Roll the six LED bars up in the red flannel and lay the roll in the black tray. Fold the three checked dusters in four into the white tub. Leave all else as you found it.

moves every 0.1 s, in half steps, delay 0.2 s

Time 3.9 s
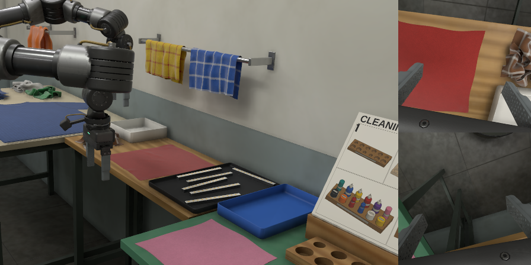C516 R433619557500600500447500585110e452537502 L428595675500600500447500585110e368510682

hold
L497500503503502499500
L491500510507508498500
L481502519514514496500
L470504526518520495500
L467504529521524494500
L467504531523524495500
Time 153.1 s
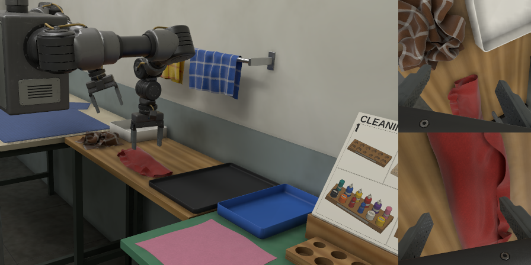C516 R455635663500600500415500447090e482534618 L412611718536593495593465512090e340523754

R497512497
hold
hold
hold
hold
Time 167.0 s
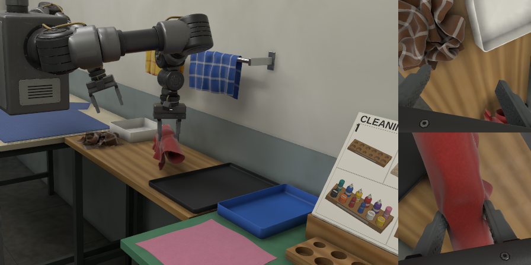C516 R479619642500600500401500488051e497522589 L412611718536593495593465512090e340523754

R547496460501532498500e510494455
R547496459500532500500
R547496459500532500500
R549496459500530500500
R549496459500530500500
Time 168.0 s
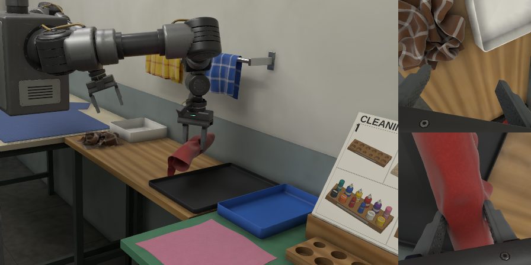C516 R502619623500600500408500539051e501524567 L412611718536593495593465512090e340523754

R547498459501532498500e502500463
R547498459501532498500e500504466
R549498459500528500500e500502466
R550500455500524500500e500504468
R554504450500522500500e500508468
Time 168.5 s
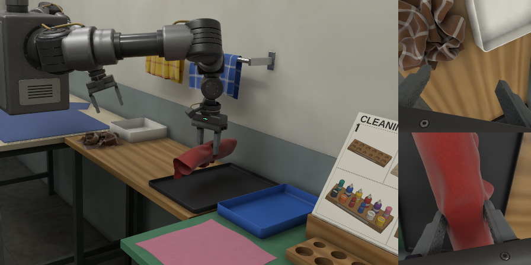C516 R514618613500600500421500562051e502524558 L412611718536593495593465512090e340523754

R555510448500520500500e500512468
R554514450500518500500e500512475
R548520457501516498500e500514481
R530524472501514498500e500512494
R515526486500510500500e501518496
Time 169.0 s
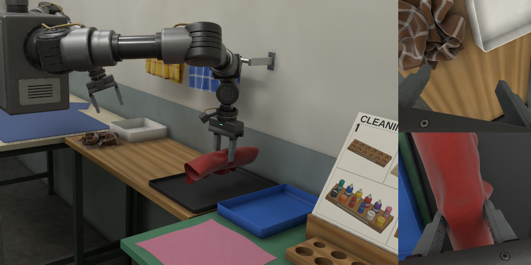C516 R527621602500600500433500574051e502527552 L412611718536593495593465512090e340523754

R504528495500506500500e501520503
R500530500e501518509
R494528506e501516509
R489518515e502512513
R479514525e501510515
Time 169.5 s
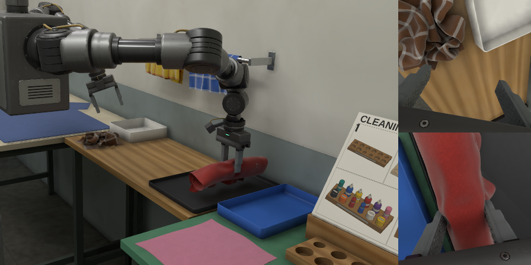C516 R530628599500600500438500578051e502531552 L412611718536593495593465512090e340523754

R476510530
R473512531
R475508532
R476514528
R477514526
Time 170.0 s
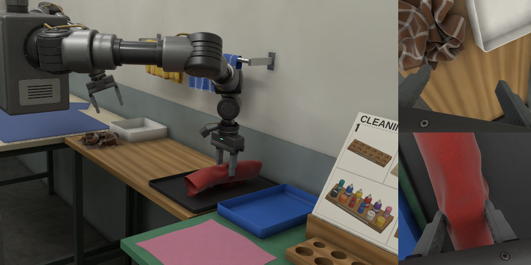C516 R525632605500600500438500578051e502533557 L412611718536593495593465512090e340523754

R479514527
R479516527
R480518523
R482516524
R482516522
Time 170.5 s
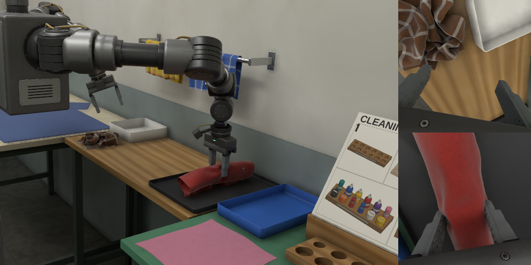C516 R520636612500600500438500578051e502537562 L412611718536593495593465512090e340523754

R482516522
R483516520
R483516520
R487514513e500504519
R493510508
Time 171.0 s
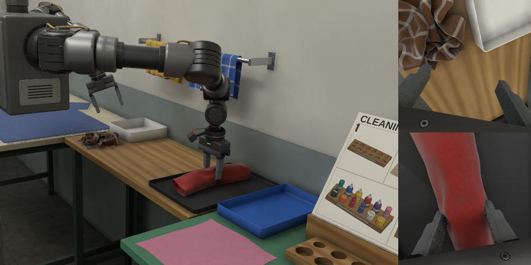C516 R516640617500600500438500578051e502540566 L412611718536593495593465512090e340523754

R496502505
hold
hold
hold
hold
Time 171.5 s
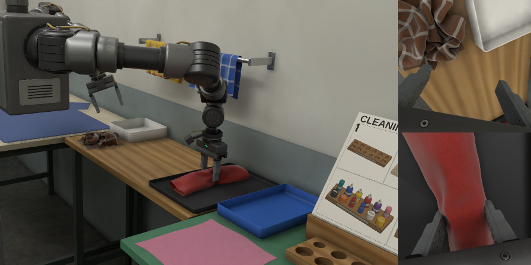C516 R514642618500600500438500578051e502540568 L412611718536593495593465512090e340523754

hold
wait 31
R500500500
R497502501
R497504501
R497504501
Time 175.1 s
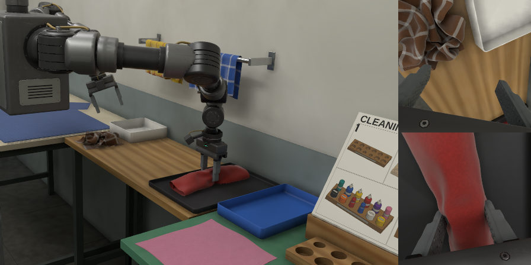C516 R514643618500600500438500578051e502540568 L412611718536593495593465512090e340523754

R497504501
R497504501
R497504501
R497506501
R497506501
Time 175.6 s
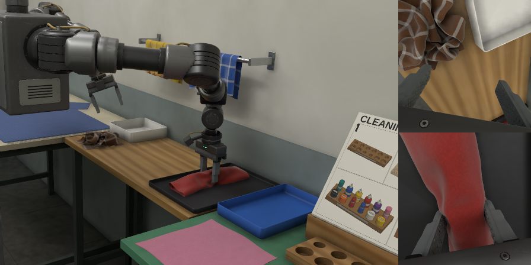C516 R514644619500600500438500578051e502541569 L412611718536593495593465512090e340523754

R497508501
R501498498
hold
hold
hold
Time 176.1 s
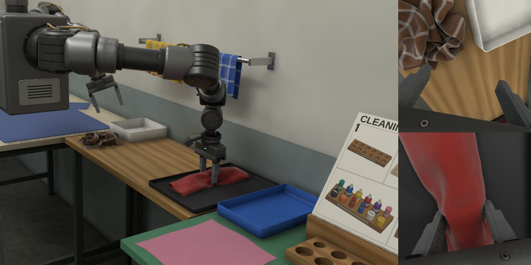C516 R514644619500600501438500578051e502542569 L412611718536593495593465512090e340523754

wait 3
R500498500500500500490
hold
R500500500500500500510
R500500500500500500509
hold
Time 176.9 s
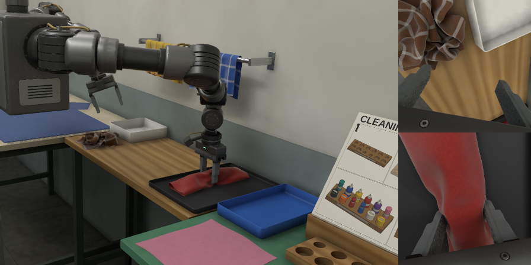C516 R514644619500600500438500578050e502542569 L412611718536593495593465512090e340523754

hold
R501500498500500500525
hold
hold
R498500499
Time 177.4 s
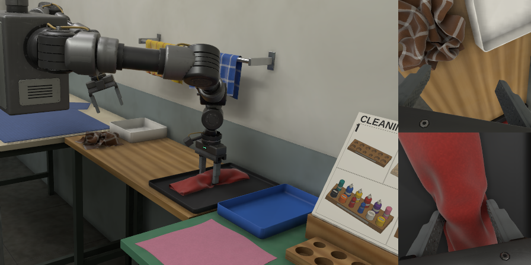C516 R514644619500600500438500578073e502542569 L412611718536593495593465512090e340523754

hold
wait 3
R500492500
R500482500
R500470500
R499464502500500500503
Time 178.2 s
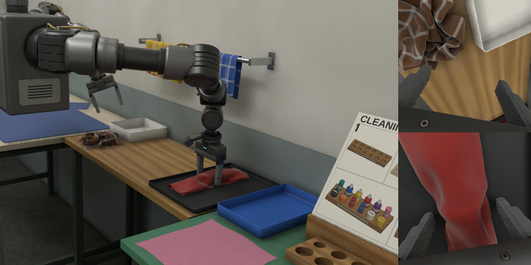C516 R514644619500600500438500578085e502541569 L412611718536593495593465512090e340523754

R501460503
R499458502498500499505
R502458501
R500460500
R500468500
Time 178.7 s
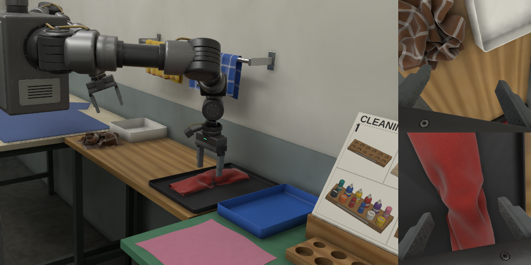C516 R514635619500600500438500578090e502535567 L412611718536593495593465512090e340523754

R500478500
R500488500
hold
hold
hold
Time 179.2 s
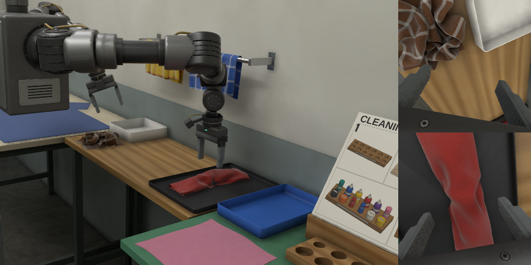C516 R514629619500600500438501578090e502533566 L412611718536593495593465512090e340523754

hold
R495490496501494498500 L504492495501498498500
R490478492501486496496e500476487 L509484490503494499496
R485462489502478492500 L516474482505490497500
R481452487504472489496 L522466478505488497497
R481448487504468487500 L525462475506486496500
R483444488504468487497 L527458475506486496500
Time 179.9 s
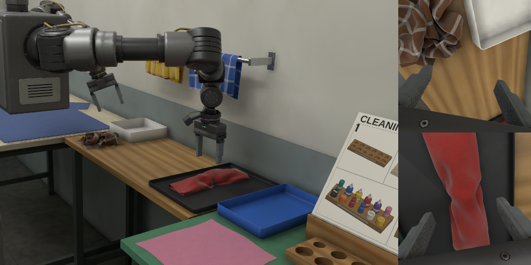C516 R512624618504600501430502572084e502527562 L414608716537593498592464515083e345519753

R484444491502468486500 L530456474506486496500
R485442493502468486497 L530456472506486496495
R487440494504466487500 L533456471506486496500
R489440494504466489500 L535456469505486497500
R491440495504468487500e488462471 L537454470505486497500
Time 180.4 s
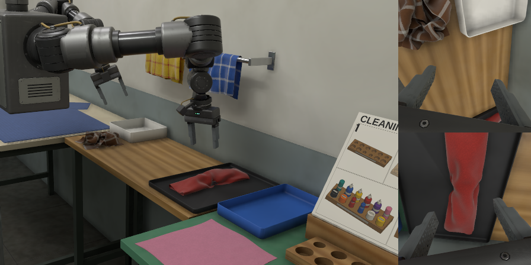C516 R508611616515599506414510551078e501519554 L421598710540591507588459524078e358509747

R492440498502468486495e487460475 L537452470508486496495
R492440498502468486500 L537452470508488496500e554442444
R494438500502466488500 L540450469506488496497e551440441
R496436501504466487500 L540450467506486496500e549444440
R496438501504468487495 L540450467506486496497
